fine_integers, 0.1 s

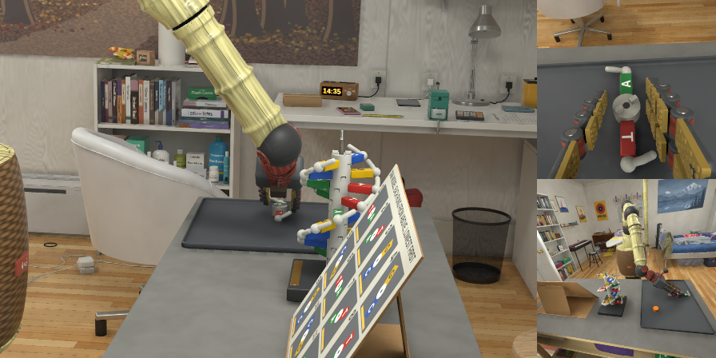R 627 386 41, -1 81 -58, 100 1 -1, 44. Camera 696 -1428 527, -5 97 -24, 100 6 3
62745,38557,4126,-16457,-16477,-8342,4448

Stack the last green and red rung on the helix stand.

62680,38562,3670,-16486,-16476,-8371,4448
